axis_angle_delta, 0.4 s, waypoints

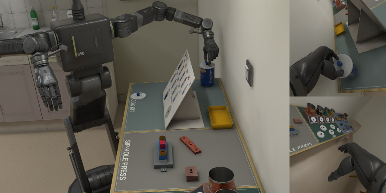R 536 -282 335, 0 1 -100, 100 0 0, 96, tips 15 -12 123, 21 106 124, 4 106 125, -13 107 122, -28 104 102. L 147 688 146, -2 -10 -99, -97 24 -1, 24, tips 15 -20 124, 15 -74 125, 6 -43 71, -10 -41 61, -22 -39 56. Base. Camera 1829 -467 925, -83 36 -43, 43 90 -8

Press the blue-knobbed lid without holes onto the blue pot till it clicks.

right position: 0.0 0.0 0.0; rotation: -0.82 0.56 -0.10 0.5
left rotation: -0.04 -0.90 -0.44 0.3; gripper: 0.0; thumb: 0.3 -3.6 -1.1; index: 0.5 3.2 -1.1; middle: 0.0 0.0 -0.1; ring: 0.0 0.1 0.1; little: 0.2 0.1 0.0
base: 0.0 0.0 0.0
